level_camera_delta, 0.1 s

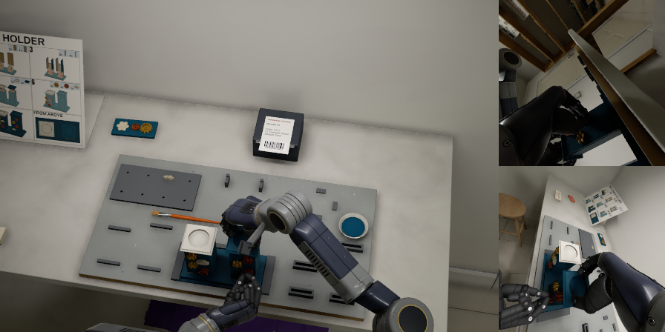R -39 1435 839, 0 100 1, -76 0 65, 42, tips 14 19 124, 24 75 125, 6 76 125, -10 40 66, -21 39 59. L -33 1535 790, 19 1 98, -98 1 19, 0, tips 14 -40 125, 24 -47 125, 5 -49 124, -10 -42 57, -22 -42 51. Base. Camera 1621, -1 81 58, 100 2 0

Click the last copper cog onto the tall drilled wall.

R501509500499500500504t505496501i500500500m500500501r500500500l500500500 L499500503501499500500t502481493i498504498m500502499r500499499l500500499 B500500500
